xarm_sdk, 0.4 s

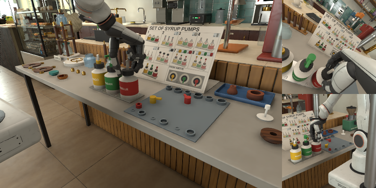R 568 -96 122, 0 0 -100, 96 -27 0, 53, tips 21 30 176, 34 104 178, 9 104 178, -14 57 94, -31 56 85. Base. Camera 19 -576 338, 73 55 -41, 59 -81 -4
arm.set_servo_cartesian([568.4, -96.3, 121.6, -179.8, 0.2, 74.1])
arm.set_gripper_position(329)
arm.move_thumb(21.0, 29.7, 176.4)
arm.move_index(34.1, 103.6, 177.7)
arm.move_middle(9.2, 103.9, 177.9)
arm.move_ring(-14.1, 57.0, 93.5)
arm.move_little(-30.5, 55.5, 84.9)
base.move(0.0, 0.0, 0.0)

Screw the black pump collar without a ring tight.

arm.set_servo_cartesian([568.2, -97.2, 121.2, -179.7, 0.0, 82.7])
arm.set_gripper_position(328)
arm.move_thumb(20.3, 29.4, 176.4)
arm.move_ring(-14.2, 57.1, 93.1)
arm.move_little(-29.5, 55.0, 84.9)
base.move(0.1, 0.0, 0.0)
